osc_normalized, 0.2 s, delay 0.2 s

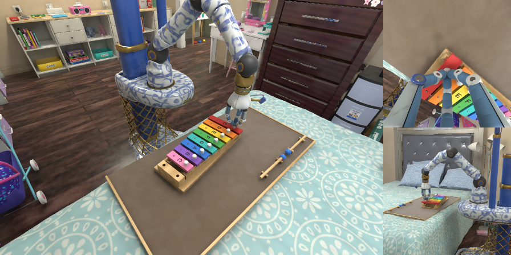R 555 -14 107, -1 0 -100, 16 -99 0, 3, tips 0 -10 146, 8 4 147, -8 5 147. Base. Camera 822 -617 597, -50 59 -64, 75 66 1

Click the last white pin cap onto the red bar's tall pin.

[0.002, -0.004, -0.021, 0.000, 0.000, 0.000, 1.00, 0.000, 0.003, -0.009, -0.006, -0.011, -0.014, 0.011, -0.004, -0.014, 0.000, 0.000, 0.000]
